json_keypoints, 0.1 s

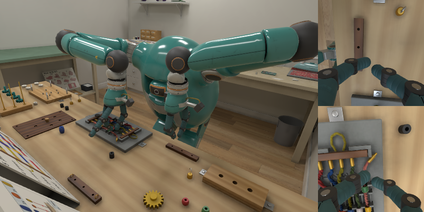R 446 30 60, 11 0 -99, 99 -2 11, 48, tips 0 -10 145, 12 104 128, -12 8 147. L 381 243 93, -7 0 -100, 100 0 -7, 48, tips 0 9 145, 12 -9 146, -12 -103 128. Base. Camera 851 517 434, -73 -54 -42, -60 80 4
{"right": {"points": [433.0, 30.0, 179.2, 412.0, 30.3, 56.2, 479.7, 29.0, 63.5], "thumb": [0.0, -9.5, 145.3], "index": [11.5, 103.6, 128.2], "middle": [-11.5, 7.7, 146.9]}, "left": {"points": [389.3, 243.5, 212.8, 415.1, 243.0, 90.8, 347.1, 243.2, 95.4], "thumb": [0.0, 9.2, 145.2], "index": [11.5, -8.5, 146.3], "middle": [-11.5, -103.4, 128.0]}, "base": [0.0, 0.0, 0.000]}

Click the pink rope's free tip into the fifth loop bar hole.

{"right": {"points": [434.6, 44.8, 160.2, 413.7, 44.9, 37.2, 481.2, 44.2, 44.5], "thumb": [0.0, -9.4, 145.3], "index": [11.5, 103.6, 128.4], "middle": [-11.5, 7.6, 146.9]}, "left": {"points": [389.5, 243.4, 212.9, 415.5, 242.8, 90.9, 347.2, 243.0, 95.5], "thumb": [0.0, 9.1, 145.2], "index": [11.5, -8.4, 146.3], "middle": [-11.5, -103.5, 127.9]}}
